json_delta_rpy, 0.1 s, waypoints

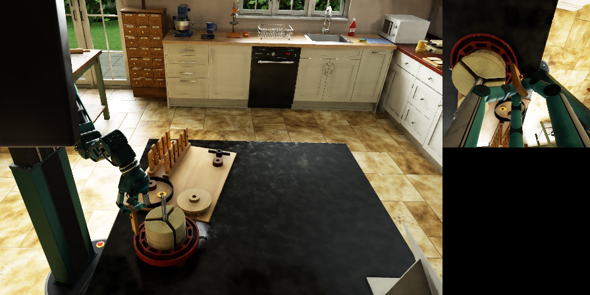R 527 -305 224, -13 2 -99, -97 18 14, 5, tips 0 -6 146, 16 9 153, -7 4 148. Base. Camera 977 -1010 952, -19 83 -53, 97 24 2

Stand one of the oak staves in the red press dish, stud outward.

{"arm": {"position": {"x": 22.2, "y": -11.3, "z": -22.2}, "rotation": {"roll": -3.5, "pitch": -2.0, "yaw": -0.9}, "grip": 0.13, "thumb": {"thumb_x": 0.0, "thumb_y": 14.9, "thumb_z": -10.4}, "index": {"index_x": -38.0, "index_y": -21.7, "index_z": -31.4}, "middle": {"middle_x": 23.4, "middle_y": -13.6, "middle_z": -19.9}}, "base": {"forward": 0.1, "left": 0.0, "turn_left": 0.0}}
